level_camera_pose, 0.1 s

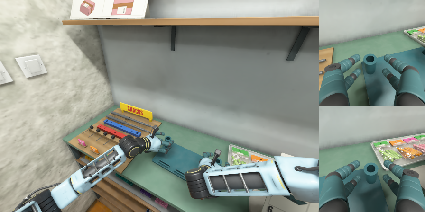R 252 515 351, 61 48 62, 71 -1 -70, 50, tips 19 -33 131, 19 33 131, -19 34 131, -19 -33 131. L 33 513 477, 68 47 57, 65 0 -76, 50, tips 19 34 131, 19 -33 131, -19 -33 131, -19 33 131. Base. Head 20 32. Camera 586, 0 53 85, 100 0 0
R563629338561548562571499430050t500500500i500500500m500500500r500500500 L508628369568547557565500424050t500500500i500500500m500500500r500500500 B500500500 E500500

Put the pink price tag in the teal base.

R557623332562548562571499430050 L502622364568547557564500424050
